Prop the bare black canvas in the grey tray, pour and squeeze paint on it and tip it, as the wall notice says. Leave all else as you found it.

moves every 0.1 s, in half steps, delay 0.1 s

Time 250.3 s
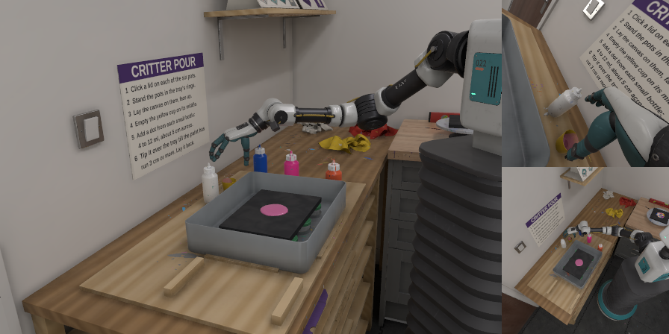C518 R476609597469595505408471474096t515488623i521602626m504606625r488606622l472602604e593574597

R488504497461530496500t500511500i500491499m500488500r500490499
R483506497452538496500t500503500i500502500m500501500l500501500
R482508495446544496500t500501500i500499500m500498500r500499500l500499500
R484510494446544496500m500497500r500498500l500499500
R485510496446544496500
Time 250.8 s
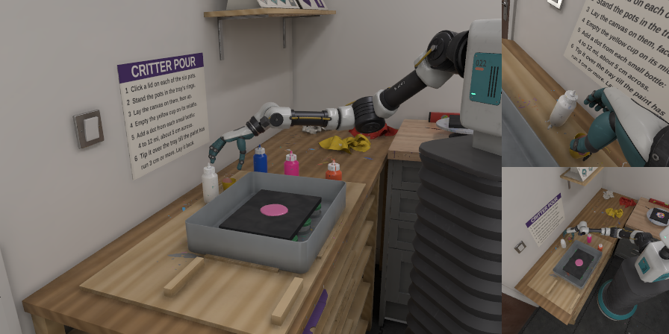C518 R472612595470593481405471509077t515502625i521593626m504595626r488592621l473592608e590576593

R485510496446542496500l499503499
R487510495446542496500l499504499
R487510495447542496500
R489508494456536496500
R493504494468526497500
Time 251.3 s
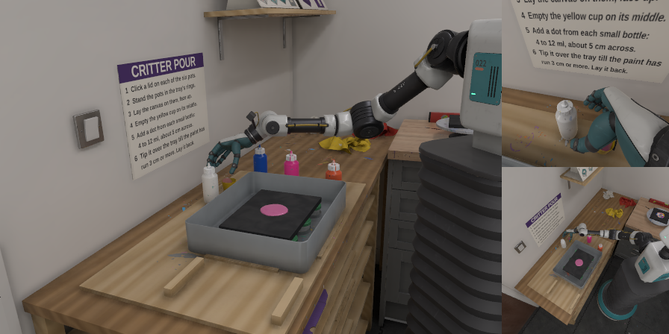C518 R468615593461578452416490553072t515503625i521591626m504590626r488591621l472592608e588579589

R498502496484514499500
R501498497
hold
R503496497500500500500
hold
